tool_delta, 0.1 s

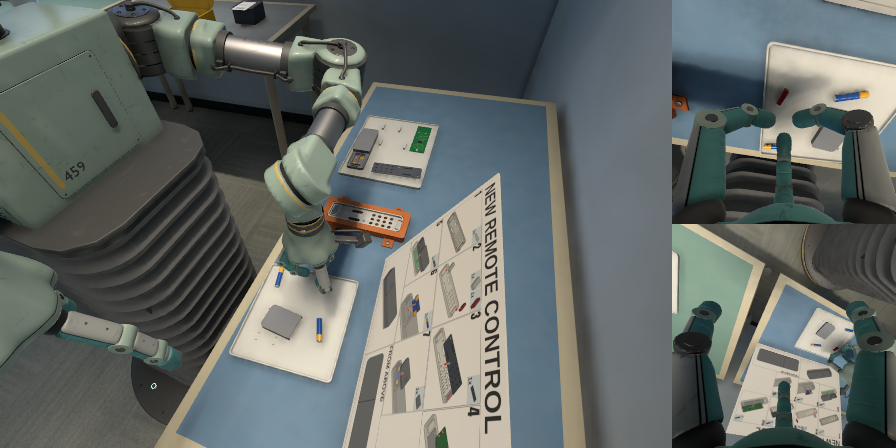R -252 305 105, 0 100 0, 39 0 92, 142, tips 0 -82 147, 71 41 147, -71 41 147. L -70 550 358, 0 100 0, 39 0 -92, 22, tips 0 19 133, 16 -9 132, -17 -10 132. Base. Camera 598, -4 75 66, 100 6 0

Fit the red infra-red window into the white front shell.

L502501503500500500501t500500499i500500500m500500500 B500500500
